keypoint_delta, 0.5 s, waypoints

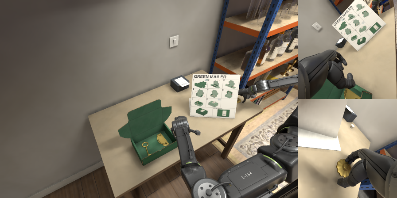R 620 875 877, 0 100 0, -63 0 78, 53, tips 12 7 104, 20 72 105, 5 72 105, -8 34 56, -18 32 50. L 134 732 534, 3 99 13, -20 13 -97, 15, tips 14 -20 90, 14 -59 92, 5 -36 62, -9 -34 55, -18 -33 50. Base. Camera 1672, -5 68 73, 100 8 0

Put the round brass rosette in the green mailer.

R501501499497500503503501496t500500500i500500500m500499501r500500500l500500500 L500500499502499505500500496t500500500i500500500m500500500l500500500 B487502500
